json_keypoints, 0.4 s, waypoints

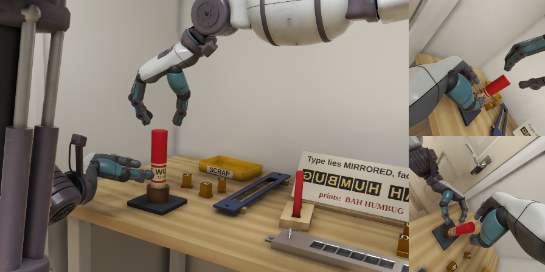R 515 172 207, 28 9 -95, -28 96 1, 48, tips 21 24 153, 30 91 155, 6 93 154. L 475 202 86, 83 -53 -17, -53 -85 1, 46, tips 22 -26 152, 30 -90 154, 6 -94 154. Base. Camera -330 -309 366, 90 40 -20, 41 -91 5
{"right": {"points": [480.5, 160.9, 321.1, 524.2, 139.2, 206.4, 504.9, 204.2, 206.8], "thumb": [21.3, 23.7, 153.1], "index": [29.7, 91.3, 154.6], "middle": [5.9, 92.5, 154.3]}, "left": {"points": [374.7, 265.8, 106.1, 457.0, 174.5, 86.5, 492.3, 230.4, 86.0], "thumb": [22.1, -25.9, 152.5], "index": [29.6, -90.5, 153.8], "middle": [6.0, -94.4, 153.8]}, "base": [0.0, 0.0, 0.000]}

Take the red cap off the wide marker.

{"right": {"points": [478.9, 162.9, 283.7, 522.6, 141.1, 168.9, 503.3, 206.3, 169.3], "thumb": [21.1, 24.0, 153.0], "index": [29.7, 91.0, 154.6], "middle": [5.9, 92.2, 154.3]}, "left": {"points": [405.9, 248.4, 97.8, 488.2, 157.1, 77.9, 523.5, 213.1, 77.4], "thumb": [21.6, -24.6, 153.3], "index": [30.1, -90.1, 154.4], "middle": [6.0, -92.1, 154.4]}}
